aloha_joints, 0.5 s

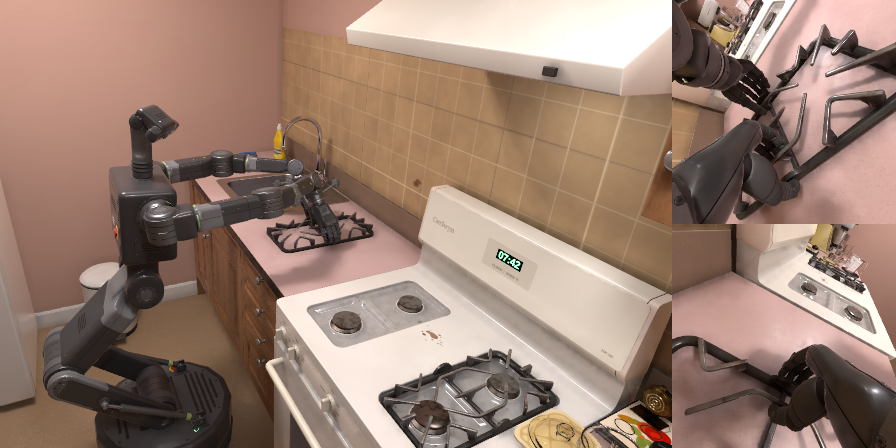R joints 99 4 -104 46 71 -96 135, 663 -131 939, 24 8 -97, 1 -100 -8, 41, tips 15 17 124, 21 74 126, 4 74 125, -12 74 121, -28 75 109. L joints 95 12 -92 46 114 -63 -67, 655 38 939, 24 8 -97, -1 100 8, 41, tips 15 -18 125, 21 -75 126, 4 -74 125, -12 -74 122, -28 -73 109. Torso joints 257. Base. Camera -168 -1569 1756, 46 78 -42, 87 -48 5
[1.665, 0.217, -1.605, 0.794, 1.997, -1.092, -1.169, 0.43, 0.015, -0.018, 0.125, 0.021, -0.075, 0.126, 0.004, -0.074, 0.125, -0.012, -0.074, 0.122, -0.028, -0.073, 0.109, 1.736, 0.067, -1.812, 0.802, 1.237, -1.684, 2.358, 0.43, 0.015, 0.017, 0.124, 0.021, 0.074, 0.126, 0.004, 0.074, 0.125, -0.012, 0.074, 0.121, -0.028, 0.075, 0.109, 0.257, 0.000, 0.000, 0.000]

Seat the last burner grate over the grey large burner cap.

[1.665, 0.216, -1.606, 0.794, 1.996, -1.092, -1.169, 0.23, 0.016, -0.039, 0.120, 0.021, -0.063, 0.123, 0.004, -0.068, 0.123, -0.012, -0.071, 0.121, -0.028, -0.069, 0.109, 1.736, 0.067, -1.812, 0.802, 1.237, -1.685, 2.358, 0.24, 0.017, 0.037, 0.120, 0.020, 0.060, 0.123, 0.004, 0.068, 0.124, -0.012, 0.065, 0.121, -0.027, 0.067, 0.109, 0.257, 0.000, 0.000, 0.000]
